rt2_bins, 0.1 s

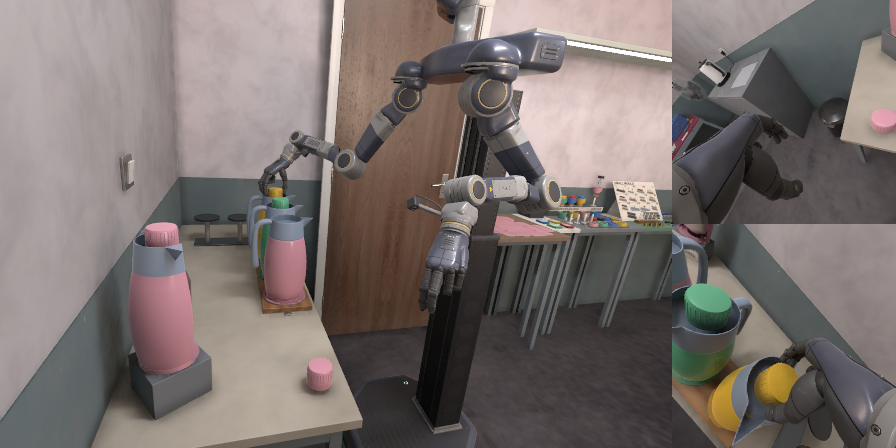R 500 -470 314, 0 0 -100, 95 30 0, 68, tips 15 5 124, 24 89 126, 6 88 125, -10 40 66, -21 39 60. L 270 417 290, -1 0 -100, -67 -74 1, 67, tips 15 -6 124, 24 -87 125, 7 -87 125, -10 -41 65, -22 -39 59. Base. Camera 668 1004 635, -28 -92 -29, -96 27 8

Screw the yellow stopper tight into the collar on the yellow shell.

0 128 128 128 127 128 150 122 128 134 128 128 122 128 128 122 128 128 128 128 128 128 128 128 128 128 128 128 128 78 128 128 128 128 128 128 128 128 128 128 128 128 128 128 128 128 128 128
